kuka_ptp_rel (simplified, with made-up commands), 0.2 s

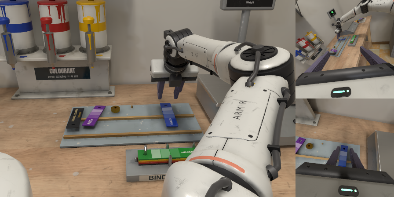R joints 105 50 -115 55 -86 51 20, 705 -508 74, 57 -13 -81, -22 -97 0, 42. L joints 59 37 -21 141 -97 77 4, 362 15 279, 39 -84 -38, -91 -29 -30, 128. Torso joints 315. Camera -45 -192 458, 85 -28 -44, -31 -95 1

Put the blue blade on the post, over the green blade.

R: PTP_REL {A1 -0.38, A2 -0.13, A3 0.05, A4 -0.31, A5 0.10, A6 -0.28, A7 -0.15}
L: PTP_REL {A1 0.04, A2 -0.05, A3 -0.06, A4 -0.04, A5 -0.05, A6 0.02, A7 0.01}
